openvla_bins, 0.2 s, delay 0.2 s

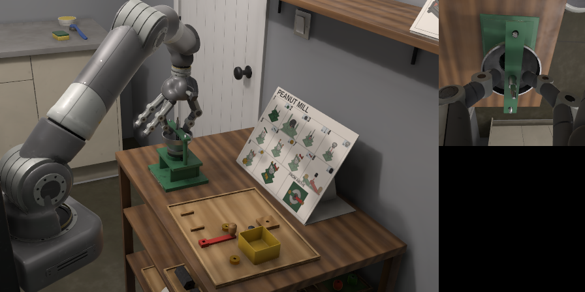R -132 -60 1616, -9 90 43, -89 12 -44, 31, tips 0 -29 176, 30 119 162, 0 26 178, -30 124 157. Camera 855, 4 -89 -45

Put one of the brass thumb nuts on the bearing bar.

130 118 120 128 129 128 53 128 128 128 128 128 127 128 128 128 128 128 128
